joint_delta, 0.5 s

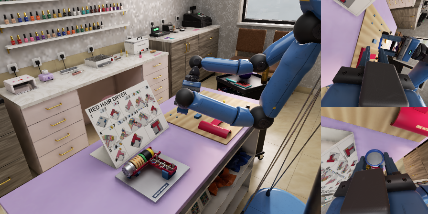R joints -33 45 53 24 -87 99, 571 207 160, -7 44 -90, -91 -39 -12, 54. L joints 33 12 100 55 -103 4, 533 299 191, 44 -66 -61, 12 -63 77, 26. Torso joints 762. Base. Camera -43 1165 730, 57 -68 -46, -78 -63 -4

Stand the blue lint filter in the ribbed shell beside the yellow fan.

R499501491500509497491 L464512367609553463500 B500500500
